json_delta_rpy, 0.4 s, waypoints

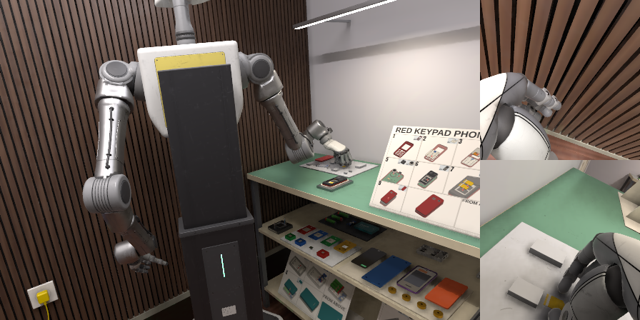R 304 -720 862, 4 -21 -98, -93 -36 4, 11, tips 17 32 122, 18 70 123, 7 47 80, -11 43 71. L 169 249 623, 36 -66 -66, -63 -69 36, 104, tips 9 10 133, 25 -112 135, 6 -113 135, -11 -113 131. Base. Camera -1014 68 1319, 95 -18 -25, -22 -97 -11

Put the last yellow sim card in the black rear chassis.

{"right": {"position": {"x": 0.0, "y": -0.4, "z": -5.4}, "rotation": {"roll": -0.1, "pitch": -0.1, "yaw": 0.1}, "thumb": {"thumb_x": -0.3, "thumb_y": 0.0, "thumb_z": 0.0}, "index": {"index_x": -0.4, "index_y": -0.6, "index_z": 0.2}, "middle": {"middle_x": -0.1, "middle_y": 0.0, "middle_z": 0.1}, "ring": {"ring_x": 0.0, "ring_y": 0.0, "ring_z": 0.1}}, "left": {"position": {"x": -0.1, "y": 0.2, "z": 0.0}, "rotation": {"roll": 0.0, "pitch": -0.1, "yaw": 0.0}, "middle": {"middle_x": 0.0, "middle_y": 0.1, "middle_z": 0.0}}}
